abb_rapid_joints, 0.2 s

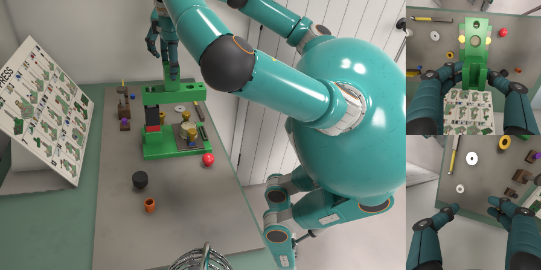R joints 140 42 -83 59 109 -102 -1, 605 -72 206, 0 -1 -100, 65 76 0, 51, tips 0 -35 145, 12 34 146, -12 34 146. L joints 144 69 -80 90 119 -107 -7, 501 177 258, -3 -2 -100, -44 90 -1, 30, tips 0 25 145, 12 -22 146, -12 -22 146. Torso joints 338. Base. Camera 279 871 599, 14 -78 -61, -97 -22 5
T_ROB_R: MoveAbsJ [139.6,42.5,-82.6,59.3,108.7,-102.3,-1.0], vmax, fine, tool0;
T_ROB_R: g_MoveTo 51.4;
T_ROB_R: Set_thumb [0.0,-34.7,145.1];
T_ROB_R: Set_index [11.5,33.8,146.0];
T_ROB_R: Set_middle [-11.5,33.8,146.3];
T_ROB_L: MoveAbsJ [144.0,68.6,-79.9,89.7,118.6,-106.6,-7.0], vmax, fine, tool0;
T_ROB_L: g_MoveTo 29.6;
T_ROB_L: Set_thumb [0.0,24.7,144.9];
T_ROB_L: Set_index [11.5,-22.0,146.4];
T_ROB_L: Set_middle [-11.5,-22.0,146.2];
Set_torso [338.2];
Set_base [0.0,0.0,0.0];

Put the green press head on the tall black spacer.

T_ROB_R: MoveAbsJ [139.6,42.6,-82.5,59.5,108.7,-102.3,-0.9], vmax, fine, tool0;
T_ROB_R: Set_thumb [0.0,-34.8,144.9];
T_ROB_R: Set_index [11.5,33.5,145.8];
T_ROB_R: Set_middle [-11.5,33.8,146.2];
T_ROB_L: MoveAbsJ [143.4,68.7,-79.8,90.1,118.4,-106.2,-6.9], vmax, fine, tool0;
T_ROB_L: g_MoveTo 14.7;
T_ROB_L: Set_thumb [0.0,-5.0,131.0];
T_ROB_L: Set_index [11.5,1.2,137.2];
T_ROB_L: Set_middle [-11.5,0.6,137.3];
Set_base [0.0,-0.2,0.0];
